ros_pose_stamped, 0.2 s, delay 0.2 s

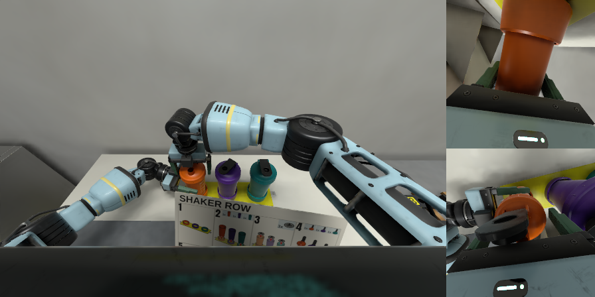R 431 112 167, 0 1 -100, 1 -100 -1, 110. L 429 102 97, -17 -97 -17, 98 -18 1, 78. Base. Camera 100 0 616, 71 0 -71, 0 -100 0
right_pose: {position: {x: 0.4306, y: 0.1117, z: 0.1673}, orientation: {x: -1.000, y: -0.003, z: -0.001, w: 0.003}}
right_gripper: {position: 0.1100}
left_pose: {position: {x: 0.4285, y: 0.1017, z: 0.0968}, orientation: {x: 0.590, y: 0.489, z: -0.492, w: 0.414}}
left_gripper: {position: 0.0776}
base: {forward: 0.0000, left: 0.0000, turn_left: 0.000}

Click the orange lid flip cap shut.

right_pose: {position: {x: 0.4307, y: 0.1117, z: 0.2016}, orientation: {x: -1.000, y: -0.001, z: 0.002, w: 0.004}}
left_pose: {position: {x: 0.4282, y: 0.1014, z: 0.0963}, orientation: {x: 0.590, y: 0.489, z: -0.492, w: 0.414}}
left_gripper: {position: 0.0550}
base: {forward: -0.0001, left: 0.0001, turn_left: 0.000}
